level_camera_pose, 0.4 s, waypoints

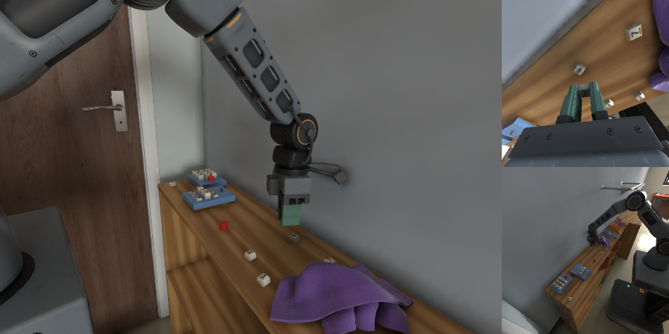R 87 254 495, 1 100 0, 14 0 -99, 17. Base. Camera 318, 1 28 96, 100 -2 0
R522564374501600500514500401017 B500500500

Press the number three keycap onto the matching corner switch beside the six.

R488559397500600500538500407000
